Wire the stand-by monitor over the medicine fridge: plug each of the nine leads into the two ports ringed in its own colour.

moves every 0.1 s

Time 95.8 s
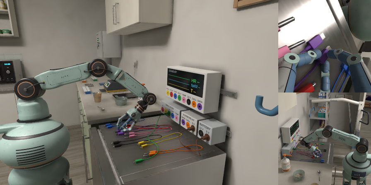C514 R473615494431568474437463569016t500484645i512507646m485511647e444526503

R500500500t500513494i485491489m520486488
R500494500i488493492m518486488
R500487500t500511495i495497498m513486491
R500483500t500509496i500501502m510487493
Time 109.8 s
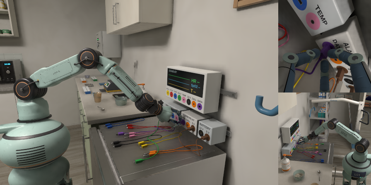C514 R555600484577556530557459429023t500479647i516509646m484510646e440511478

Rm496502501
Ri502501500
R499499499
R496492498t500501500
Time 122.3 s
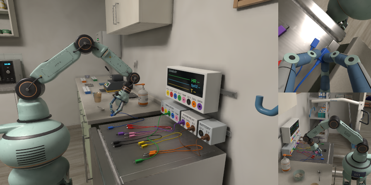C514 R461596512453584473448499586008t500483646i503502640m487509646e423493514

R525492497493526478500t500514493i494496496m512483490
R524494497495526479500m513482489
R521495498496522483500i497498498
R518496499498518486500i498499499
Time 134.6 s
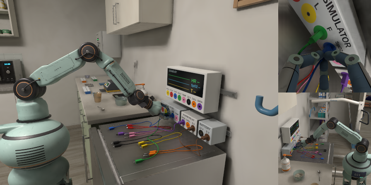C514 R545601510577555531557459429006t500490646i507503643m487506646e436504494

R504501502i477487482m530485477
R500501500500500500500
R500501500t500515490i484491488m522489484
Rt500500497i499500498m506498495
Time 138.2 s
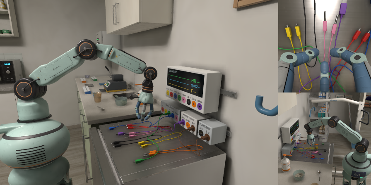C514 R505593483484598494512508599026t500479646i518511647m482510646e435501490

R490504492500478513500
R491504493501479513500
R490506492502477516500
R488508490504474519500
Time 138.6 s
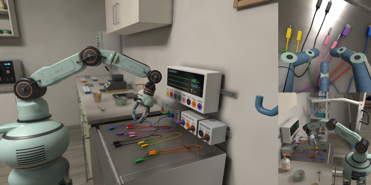C514 R500595479464592486471503596026t500479646i518511647m482510646e439509490

R487510489506472521500
R487512489507472522500
R489517492508476520500
R492522494508480518500
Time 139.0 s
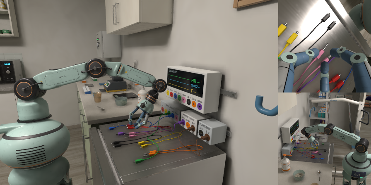C514 R494601475444580478439479576026t500479646i518511647m482510646e445524489

R496525497507485514500
R499525499505490510500
R500516500502495505500
hold
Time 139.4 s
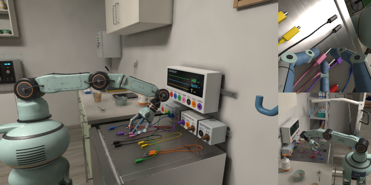C514 R494609474438574475433466566026t500479646i518511647m482510646e448541489

hold
R500500500
hold
hold
R498505505500500502500i499499499
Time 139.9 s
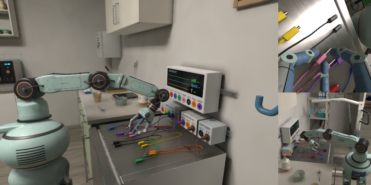C514 R493609474438574475433466567026t500479646i518511647m482510646e448541489

R497511509499501503500t500503499i494497498m504498499
R498514507t500499500i499499499m499500500
R500513503t500503499i496497498m504498498
R500509502t500503501i498499501m502499501
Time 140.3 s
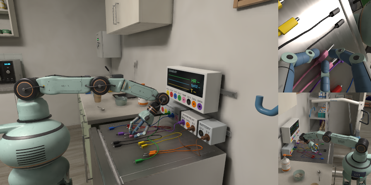C514 R493614477436572475435465567019t500480646i515508645m488509644e449548490

R500506503t500508501
Rt500503501m498499503
Rt500505500i497498500m498498502
Rt500502499i497498499
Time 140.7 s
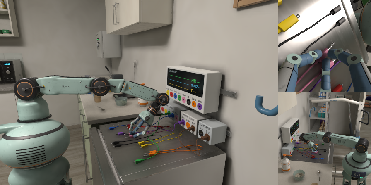C514 R493615478436573475435465567012t500485647i513508647m492508644e449549490

R499502500t500507497i493496496m502495498
R499495500t500510495i489494493m506492495
R499488500t500510495i489494493m508492494
R500483500t500506497i494496497m506494496
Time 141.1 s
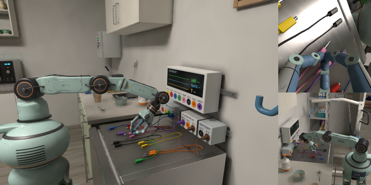C514 R493611478436572475435465567000t500492644i506503642m494504643e449546490

R500484500t500505498i494497498m506496497
R500490500t500496503i504503504m496502504
Rt500499501i501502501m499500501
Rt500497502i504503503m496502503
Rt500498501
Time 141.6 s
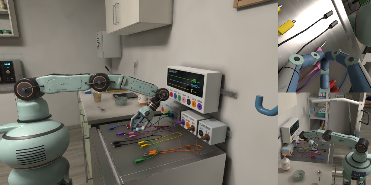C514 R493608478436572475435465567004t500490646i509505645m491505646e449543490

hold
hold
hold
R501501498500497501500t500496500i503502500m497502500
R502502495499495502500t500491500i508504500m492504500
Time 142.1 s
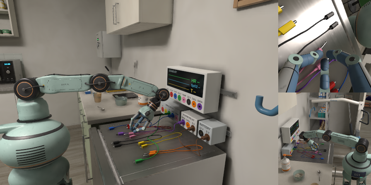C514 R493608477436572474434465566009t500488647i510506646m489506647e449544490

R503502494499494502500i508504500
R502502494499494502500t500494500
R502502494499494502500
R502501495499494502500m499501500
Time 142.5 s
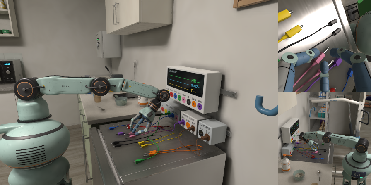C514 R494609474436569466428464560026t500479647i518510646m482510647e449549491

R501501497499496502500
hold
hold
hold
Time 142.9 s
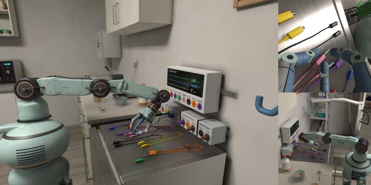C514 R494609473436568464427463558026t500479647i518510647m482511647e449552491

R497506506501501498500t500502499i497499499m503498499
R495512511501502497500t500506498i493496497m508496497
R496513508501501498500t500502499i497499499m503498499
R499514503t500505498i494497497m506497497
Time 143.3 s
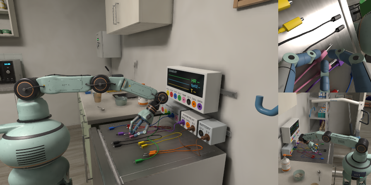C514 R493614477438570466427464559016t500483645i514508645m487508645e449546493

R501510501t500502502i499499502m501499502
R500506501
R500505500t500501502m496498504
Ri501500500m494499502
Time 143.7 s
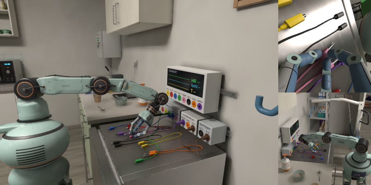C514 R493615477438571467427464559011t500485647i513507647m494509645e449548493

R499504499499500500500t500504497i495497497m498496499
Rt500508495i490495494m503492496
Rt500510495i488493493m505491495
Rt500508496i491495495
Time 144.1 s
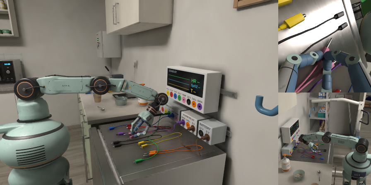C514 R493615477438571467428464559003t500489644i507502642m497509642e449548493

Rt500507497m504491497
Rt500505498i494499498m503491498
Rt500501500i500503501m497495501
R500502499t500500501
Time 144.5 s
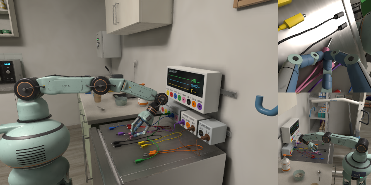C514 R493615477438571466428465559002t500490644i508502643m497509643e449548493

R500500498500499499500t500497501i502504502m494497502
R501497497501498499500t500493502i506506503m489500503
R501496496501498499500t500490502i509508503m486502504
R501495496500498499500i508506502m486504503
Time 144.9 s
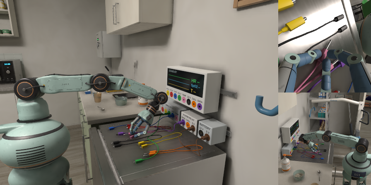C514 R493614476440572465426465557016t500482646i514508646m490510645e448544493

R502494497500497499500m486503503
R502494497501497499500t500498500m492501502
R501494497501498498500m498500501
R501493497501498498500m501499500
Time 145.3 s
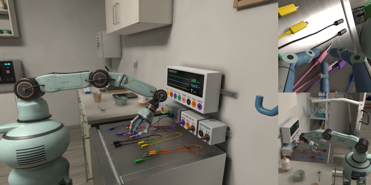C514 R494611475442573464423466554027t500479647i518510647m480511647e448539493

R501493497501498499500
R502494497500498499500
R501497498500498499500
Rm501500500
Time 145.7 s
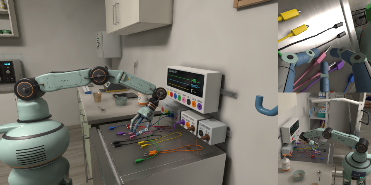C514 R494609474445574463421467551026t500479647i518510647m481510647e447535493

R500500500
hold
hold
R497500500501507494500
R493500499503515488500t500499500i501500500
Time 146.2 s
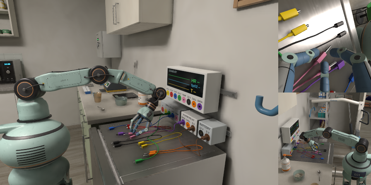C514 R494610474446577465422469555026t500479647i518510647m482511647e447532493

R490500498506522483500
R489501499507527482500
R490503499507525485500
R493507499506519489500
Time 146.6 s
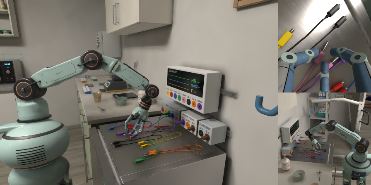C514 R490610474456589488438480575027t500478647i519510647m482511647e441512487

R496510500503511494500
R499511500501504498500
R502508497
R503503495
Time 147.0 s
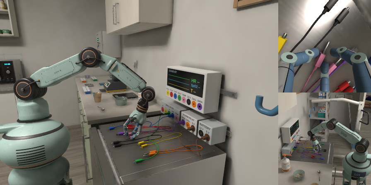C514 R489615474462593497447481583027t500478647i519510647m482511647e440511484

R503500494
R503499495500499501500
R503495497499494506500
R503490500498489511500t500501500
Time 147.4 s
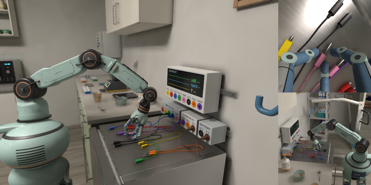C514 R490614472461592496446480582027t500478647i519510647m482511647e442514483

R506490501496486516500
R510491500495485518500
R511495500496487516500
R509498499497490513500
